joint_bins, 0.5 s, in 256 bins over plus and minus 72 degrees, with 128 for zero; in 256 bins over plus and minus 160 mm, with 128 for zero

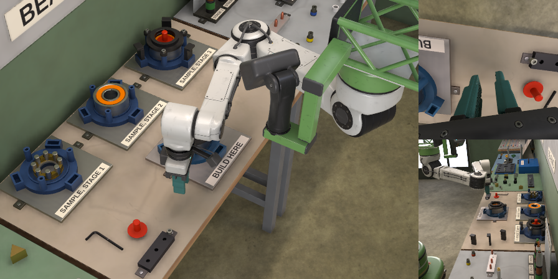R joints 27 81 -93 134 81 -94 89, 674 210 89, 1 -1 -100, -32 95 -1, 24. Torso joints 405. Base. Camera 91 1066 1364, 35 -59 -73, -86 -51 0

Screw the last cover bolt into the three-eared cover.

105 127 120 114 121 135 69 66 129 128 128 128
